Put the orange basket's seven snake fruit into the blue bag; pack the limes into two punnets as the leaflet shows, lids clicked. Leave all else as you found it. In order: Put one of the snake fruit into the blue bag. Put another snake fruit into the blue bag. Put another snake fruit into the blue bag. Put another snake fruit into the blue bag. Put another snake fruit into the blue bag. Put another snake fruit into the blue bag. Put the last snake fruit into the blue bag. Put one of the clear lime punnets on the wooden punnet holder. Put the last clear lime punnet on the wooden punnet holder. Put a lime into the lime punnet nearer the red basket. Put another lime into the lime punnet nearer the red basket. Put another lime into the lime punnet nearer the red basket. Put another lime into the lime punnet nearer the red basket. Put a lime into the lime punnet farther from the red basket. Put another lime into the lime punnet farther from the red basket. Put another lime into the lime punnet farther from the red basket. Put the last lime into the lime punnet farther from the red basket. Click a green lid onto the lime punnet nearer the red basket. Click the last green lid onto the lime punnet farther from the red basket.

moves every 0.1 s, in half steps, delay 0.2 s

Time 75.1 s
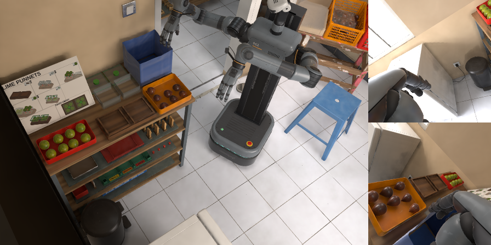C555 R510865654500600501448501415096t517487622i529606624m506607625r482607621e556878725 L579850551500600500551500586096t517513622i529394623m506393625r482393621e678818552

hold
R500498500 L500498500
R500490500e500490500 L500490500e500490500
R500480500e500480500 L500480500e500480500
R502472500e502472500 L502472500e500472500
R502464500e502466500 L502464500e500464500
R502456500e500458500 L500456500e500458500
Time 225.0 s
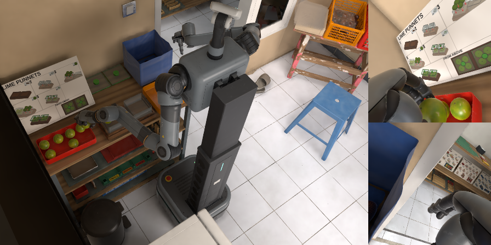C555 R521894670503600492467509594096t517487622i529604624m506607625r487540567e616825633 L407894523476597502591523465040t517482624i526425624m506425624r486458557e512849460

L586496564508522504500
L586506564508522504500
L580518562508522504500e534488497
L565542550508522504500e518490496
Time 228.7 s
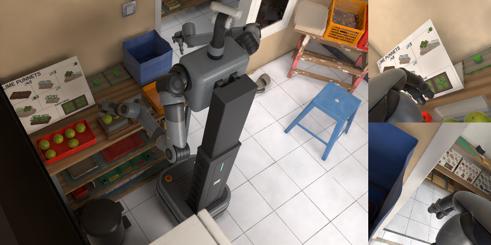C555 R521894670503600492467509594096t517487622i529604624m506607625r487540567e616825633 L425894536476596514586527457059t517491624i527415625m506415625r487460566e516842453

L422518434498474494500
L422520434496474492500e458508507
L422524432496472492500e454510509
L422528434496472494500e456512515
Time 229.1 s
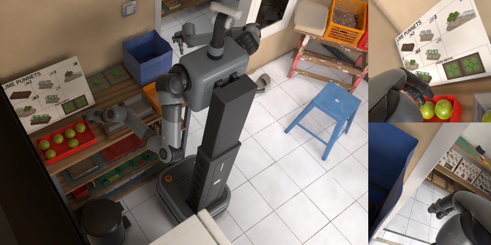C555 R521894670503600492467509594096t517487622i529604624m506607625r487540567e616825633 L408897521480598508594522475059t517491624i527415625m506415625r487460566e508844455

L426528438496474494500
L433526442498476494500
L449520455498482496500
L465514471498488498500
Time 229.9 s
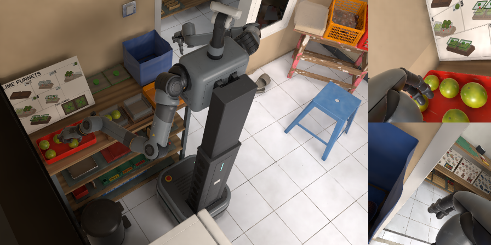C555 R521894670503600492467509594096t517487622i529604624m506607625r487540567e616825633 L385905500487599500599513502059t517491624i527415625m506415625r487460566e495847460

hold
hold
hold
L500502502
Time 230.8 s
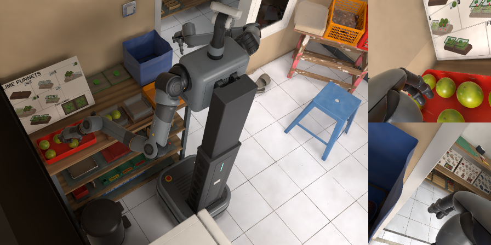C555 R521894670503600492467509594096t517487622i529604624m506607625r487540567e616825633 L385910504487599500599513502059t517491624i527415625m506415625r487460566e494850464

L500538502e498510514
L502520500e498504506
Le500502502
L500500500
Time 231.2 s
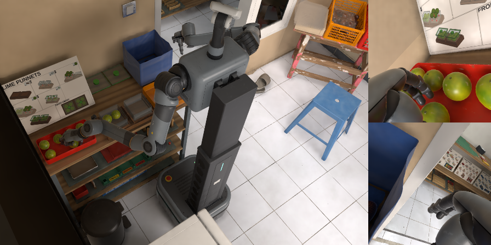C555 R521894670503600492467509594096t517487622i529604624m506607625r487540567e616825633 L384920505487599500599513502059t517491624i527415625m506415625r487460566e493853468

Lt500498500i500503500m500503500
Lt500492500i499508500m500509500
Lt500488500i499512500m500512500
Lt500489500i499511500m500511500
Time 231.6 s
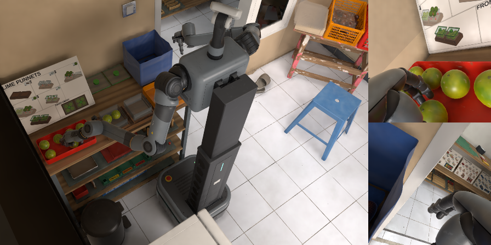C555 R521894670503600492467509594096t517487622i529604624m506607625r487540567e616825633 L384920505487599500599513502054t517489624i527418625m506418625r487460566e493853468

Lt500501500i500505500m500505500
Lt501497499i500501499m500501499
Lt501491498i500502499m500502498r500500497
Lt501485497i500503499m500504498
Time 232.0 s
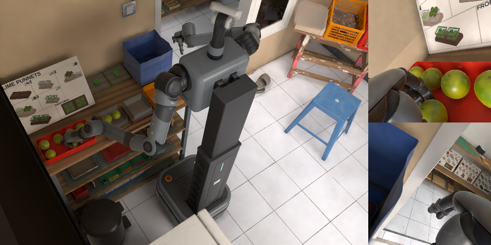C555 R521894670503600492467509594096t517487622i529604624m506607625r487540567e616825633 L384920505487599500599513502044t516486624i526425625m506426625r487460566e493853468

Li500505500r500500497
Li499507500m500507499r500500497
Lt501488499i499508499r500500497
Lr500500497
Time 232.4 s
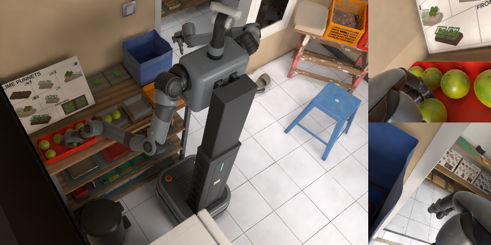C555 R521894670503600492467509594096t517487622i529604624m506607625r487540567e616825633 L384920505487599500599513502041t517482623i526424625m506425624r487460563e493853468

Lr500500497
hold
Li500506499r500499498
hold
hold
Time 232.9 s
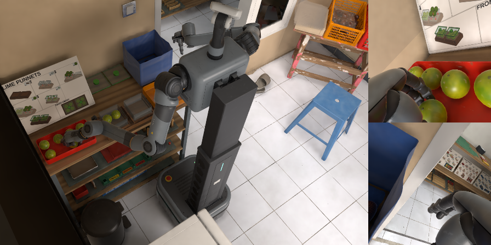C555 R521894670503600492467509594096t517487622i529604624m506607625r487540567e616825633 L384920505487599500599513502040t516483624i526426625m506426624r487459558e493853468

L500478500r500499499
L502458500
L508450502498510498500
L516452508494522496500
L524460515494532494500e487454446
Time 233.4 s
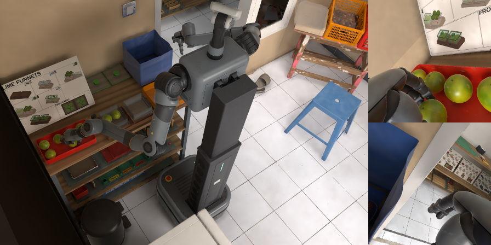C555 R521894670503600492467509594096t517487622i529604624m506607625r487540567e616825633 L384915505487599500599513501040t516483624i526426625m506426625r487458557e493850464

L530470517494536494500e485448446
L534476519492536494500e483448450
L535476521492536494500
L537478523494536492500
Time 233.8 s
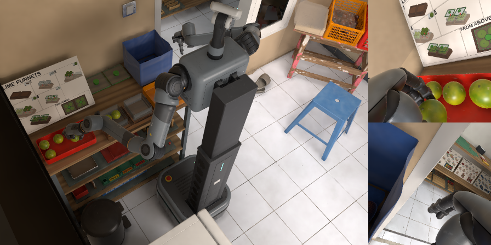C555 R521894670503600492467509594096t517487622i529604624m506607625r487540567e616825633 L390907508490599497597509476040t516483624i526426625m506426625r487458557e491840453

L537478523494536492500
L537480523494536492500
L537482521492536492500
L537482521492536492500
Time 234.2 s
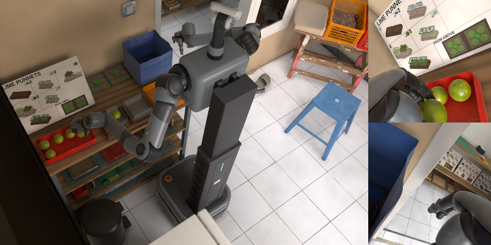C555 R521894670503600492467509594096t517487622i529604624m506607625r487540567e616825633 L398902513494600494587502450040t516483624i526426625m506426625r487458557e485828446

L537482523494536494500
L537482523494536494500
L537484523494536492500
L537486523492534492500
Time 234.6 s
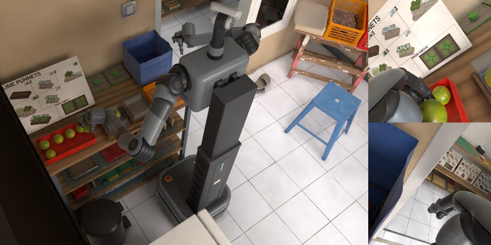C555 R521894670503600492467509594096t517487622i529604624m506607625r487540567e616825633 L406898518496599489570495429040t516483624i526426625m506426625r487458557e478815442

L539486525492534492500
L539488523494536494500
L539490523494536494500
L541492525492536492500
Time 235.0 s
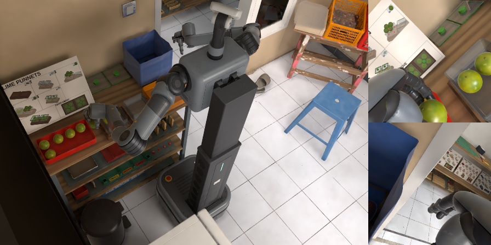C555 R521894670503600492467509594096t517487622i529604624m506607625r487540567e616825633 L415895523498599484548487413040t516483624i526426625m506426625r487458557e470803443

L541494525492536492500e451442531
L539498525494534492500
L539506523492534492500
L539514525492536494500
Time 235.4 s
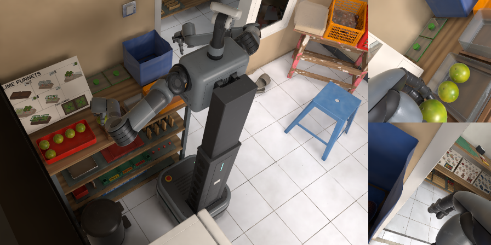C555 R521894670503600492467509594096t517487622i529604624m506607625r487540567e616825633 L423894529498598479521480404040t516483624i526426625m506426625r487458557e460791449

L533522521494536494500
L522532513494532494500
L512542508494528494500
L506550504498518496500
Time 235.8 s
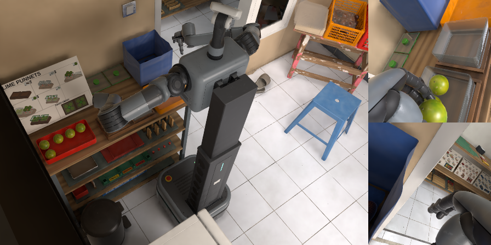C555 R521894670503600492467509594096t517487622i529604624m506607625r487540567e616825633 L431898533496597474494474404040t516483624i526426625m506426625r487458557e450788459

L502552502
L500544496
L500532494500500500500t501490499i500504500m500504499r500499499
L500518496t500497500i500501500m500501500r500500499
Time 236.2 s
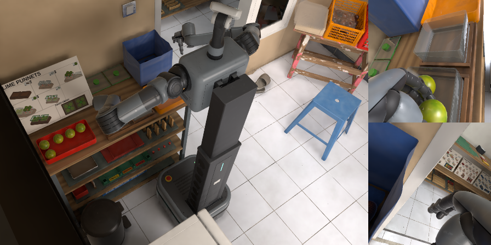C555 R521894670503600492467509594096t517487622i529604624m506607625r487540567e616825633 L432909534495596473483472405040t516483624i526426625m506426625r487458557e451800459

Lt500501500i500499500m500499500r500501500
Lt500502500r500501501
Lt500502500i500499500m500498500
Lt499503500i500498500m500497500
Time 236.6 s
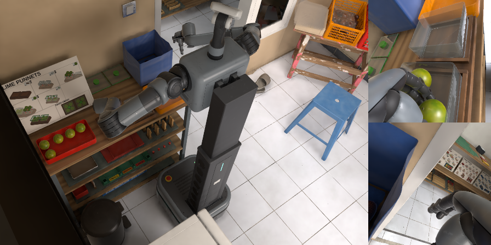C555 R521894670503600492467509594096t517487622i529604624m506607625r487540567e616825633 L432911534495596473483473405042t517484624i526424625m506426625r487458557e451802459

Lt499504500i500497500m500496500
Lm500495500
Lt499505500i500499500
Lt499506499m500494500
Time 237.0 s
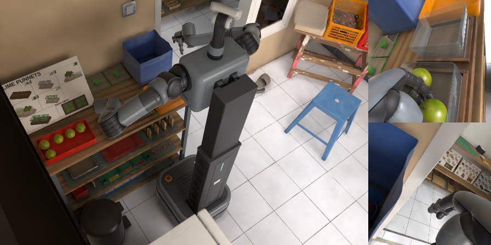C555 R521894670503600492467509594096t517487622i529604624m506607625r487540567e616825633 L431911534495596473484473405044t517484624i526422625m506425625r487458557e451802459

Lt498507499
Lt498508499m500494500
Lm500493500
Lt498510500
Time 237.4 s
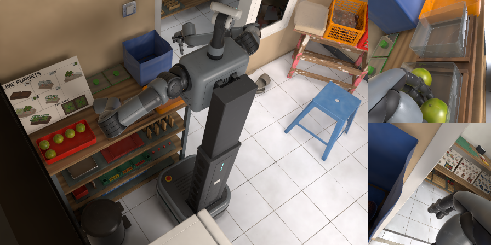C555 R521894670503600492467509594096t517487622i529604624m506607625r487540567e616825633 L431911534495596473484473405044t517483623i526421625m506424624r487458557e451802459

Lm500493500
Lt497511499i500499499m500493500
Lt497511499
Lt497512500m500492501
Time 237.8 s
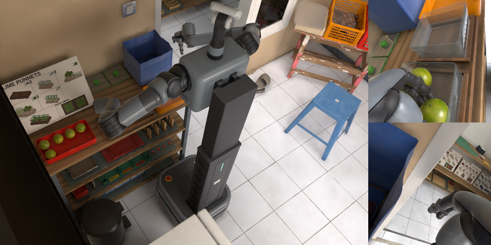C555 R521894670503600492467509594096t517487622i529604624m506607625r487540567e616825633 L431911534495596473484473405045t517484624i526421625m506424624r487458557e451802459

Lt496513499
Lt496514499m500492501
Li500498501
Lt496515499m500492501
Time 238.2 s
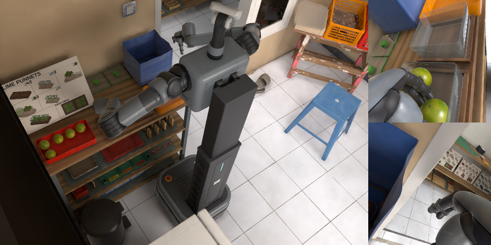C555 R521894670503600492467509594096t517487622i529604624m506607625r487540567e616825633 L431911534495596473485473405045t517484623i526422624m506423624r487458557e451803459

Lt499505500i500500501m500499500r500501509
Lt500497500i500503500m500503500r500501507
Lt500492499i500506499m500505499r500500502
Lt500495499i500504499m500503499
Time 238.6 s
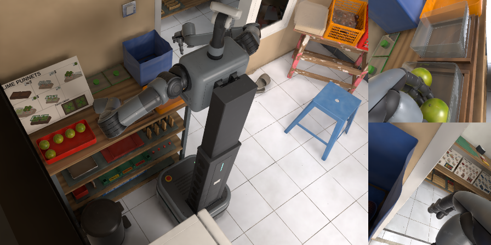C555 R521894670503600492467509594096t517487622i529604624m506607625r487540567e616825633 L431911534495596473485473405045t517484623i526422625m506423624r487459562e451803459

Lt500495500i500506500m500503500
Lt500498500i500505500r500500497
Lt500499500i500504500m500501500r500499498
Lt500499500r500500499
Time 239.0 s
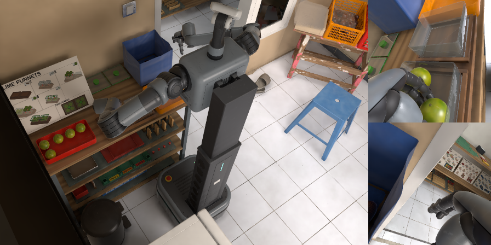C555 R521894670503600492467509594096t517487622i529604624m506607625r487540567e616825633 L432911533495596473484473405041t517482623i526423625m506426624r487459561e451802459

Li500502500m500499500r500500502
Lt501500500r500501503
hold
Lt500501500r500500502
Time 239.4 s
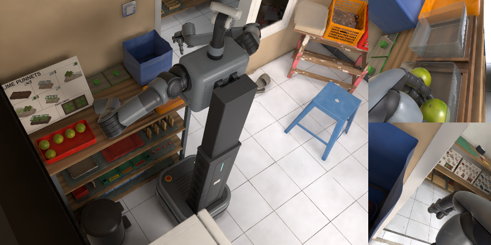C555 R521894670503600492467509594096t517487622i529604624m506607625r487540567e616825633 L432911533495596473484473405041t517483624i526424625m506427624r487459561e451802459

Lr500500502
Lr500500502
hold
Li500502500r500500502
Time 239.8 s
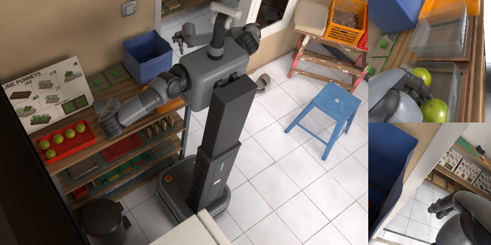C555 R521894670503600492467509594096t517487622i529604624m506607625r487540567e616825633 L431911534495596473483473405042t517483624i526424625m506426624r487459563e451802459

hold
hold
hold
hold
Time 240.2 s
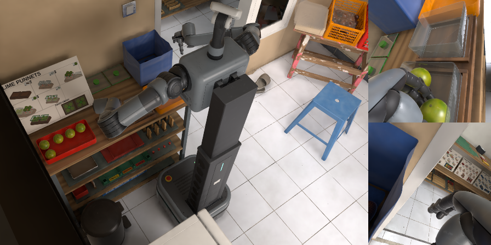C555 R521894670503600492467509594096t517487622i529604624m506607625r487540567e616825633 L432911533495596473483473405042t517483624i526424625m506426624r487460565e451802459

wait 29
L500482498
L498462498
L498448500500498500500
L496444498500492502500i500501500
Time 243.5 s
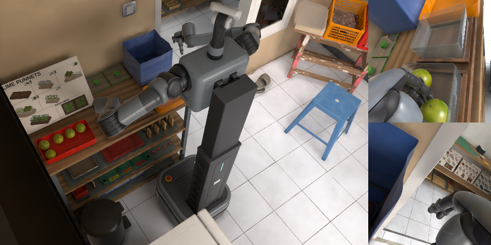C555 R521894670503600492467509594096t517487622i529604624m506607625r487540567e616825633 L431907533495596473483472405043t517484624i526424625m506426624r487459565e450798459

L488448494502480504500
L482458490504470504500t500501500i500499500e504436504
L474472489506466504500i500498500m500498500e518470482
L462480485506466506500t500504500i501495500m500494500e529512463
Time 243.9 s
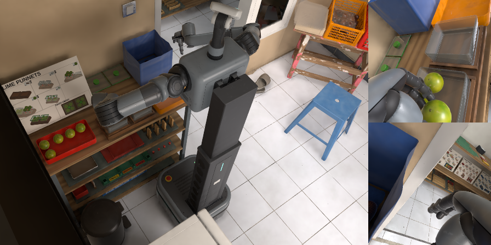C555 R521894670503600492467509594096t517487622i529604624m506607625r487540567e616825633 L429896533496597474497474403043t517485624i526424625m506426624r487459565e450782461

L456488483506466508500t500508500i501491499m500490500r500500501e533532457
L454492481506464508500t500506500
L456498481506464506500i500496500m500495500
L456500481506466506500i500499500
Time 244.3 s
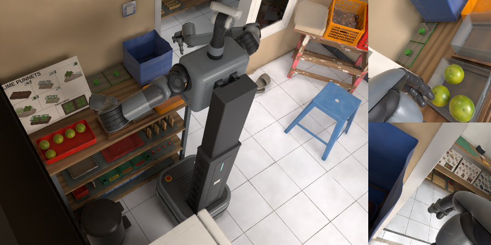C555 R521894670503600492467509594096t517487622i529604624m506607625r487540567e616825633 L420893529498598478524480405058t517491624i527416625m506417624r487459566e456787453

L456502483506466508500
L456504483504464508500
L456506483504464508500
L456506483506466508500
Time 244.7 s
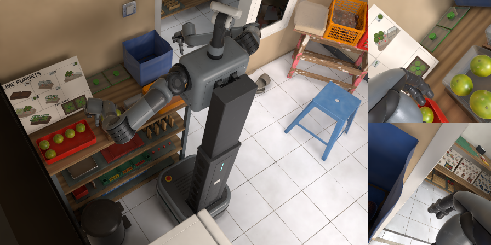C555 R521894670503600492467509594096t517487622i529604624m506607625r487540567e616825633 L410894525499598482550485415060t517492624i527415625m506415624r487459566e463798447

L458506483506466508500
L456508483506466506500
L456510483506466506500
L458510483506466508500
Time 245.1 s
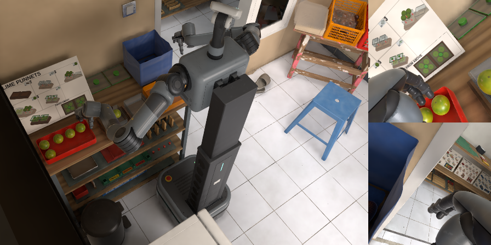C555 R521894670503600492467509594096t517487622i529604624m506607625r487540567e616825633 L400895521498599487571492430060t517492624i527415625m506415624r487459566e469810446

L458510483506466508500
L458510483506466508500
L458510483504464508500
L458510483504464506500
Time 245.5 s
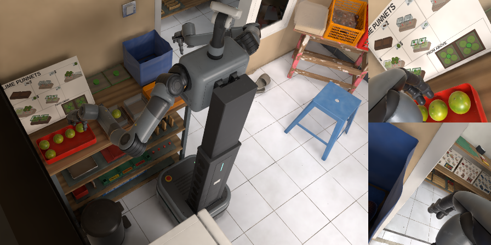C555 R521894670503600492467509594096t517487622i529604624m506607625r487540567e616825633 L391897518496599491587499452060t517492624i527415625m506415624r487459566e473822448

L456512485506466508500
L458512485506466508500e503542528
L458512483504464506500e499538530
L458512483504464508500e497538534
